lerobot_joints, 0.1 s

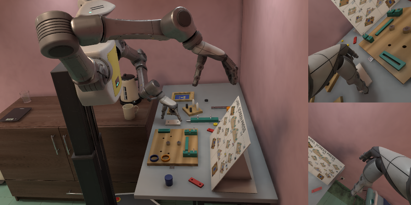R joints 1 128 11 123 103 -49 45, 535 -410 555, 0 0 -100, 100 0 0, 104, tips 9 -10 133, 25 112 135, 7 113 135, -11 113 131. L joints 18 64 -82 132 -13 -58 81, 372 205 54, 0 -1 -100, -94 33 0, 73, tips 9 10 133, 16 -112 134, 6 -47 80, -11 -44 71. Torso joints 910. Base. Camera 399 -1259 922, -7 89 -45, 99 3 -11
{"right_j1.pos": 1.2, "right_j2.pos": 128.3, "right_j3.pos": 10.6, "right_j4.pos": 123.1, "right_j5.pos": 103.0, "right_j6.pos": -48.9, "right_j7.pos": 44.5, "right_grip.pos": 100, "right_thumb_x.pos": 8.8, "right_thumb_y.pos": -10.0, "right_thumb_z.pos": 133.1, "right_index_x.pos": 24.9, "right_index_y.pos": 112.2, "right_index_z.pos": 134.9, "right_middle_x.pos": 6.5, "right_middle_y.pos": 112.7, "right_middle_z.pos": 135.3, "right_ring_x.pos": -11.4, "right_ring_y.pos": 113.1, "right_ring_z.pos": 131.3, "left_j1.pos": 18.2, "left_j2.pos": 63.7, "left_j3.pos": -82.3, "left_j4.pos": 131.9, "left_j5.pos": -13.2, "left_j6.pos": -58.2, "left_j7.pos": 81.3, "left_grip.pos": 70, "left_thumb_x.pos": 8.7, "left_thumb_y.pos": 10.1, "left_thumb_z.pos": 133.0, "left_index_x.pos": 16.4, "left_index_y.pos": -111.6, "left_index_z.pos": 134.5, "left_middle_x.pos": 6.2, "left_middle_y.pos": -46.6, "left_middle_z.pos": 79.8, "left_ring_x.pos": -10.7, "left_ring_y.pos": -43.5, "left_ring_z.pos": 71.0, "t1.pos": 909.9, "forward.pos": 0.0, "left.pos": 0.0, "turn_left.pos": 0.0}

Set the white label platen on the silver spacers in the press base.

{"right_j1.pos": 1.0, "right_j2.pos": 128.4, "right_j3.pos": 10.8, "right_j4.pos": 122.9, "right_j5.pos": 103.0, "right_j6.pos": -48.9, "right_j7.pos": 44.4, "right_grip.pos": 100, "right_thumb_x.pos": 8.8, "right_thumb_y.pos": -9.9, "right_thumb_z.pos": 133.1, "right_index_x.pos": 24.9, "right_index_y.pos": 112.2, "right_index_z.pos": 134.9, "right_middle_x.pos": 6.5, "right_middle_y.pos": 112.7, "right_middle_z.pos": 135.4, "right_ring_x.pos": -11.4, "right_ring_y.pos": 113.0, "right_ring_z.pos": 131.4, "left_j1.pos": 14.4, "left_j2.pos": 64.1, "left_j3.pos": -79.2, "left_j4.pos": 131.0, "left_j5.pos": -15.0, "left_j6.pos": -63.0, "left_j7.pos": 88.3, "left_grip.pos": 70, "left_thumb_x.pos": 8.9, "left_thumb_y.pos": 10.3, "left_thumb_z.pos": 133.2, "left_index_x.pos": 16.4, "left_index_y.pos": -112.4, "left_index_z.pos": 134.4, "left_middle_x.pos": 6.2, "left_middle_y.pos": -47.0, "left_middle_z.pos": 79.5, "left_ring_x.pos": -10.6, "left_ring_y.pos": -43.4, "left_ring_z.pos": 70.4, "t1.pos": 909.1, "forward.pos": 0.0, "left.pos": 0.0, "turn_left.pos": 0.0}
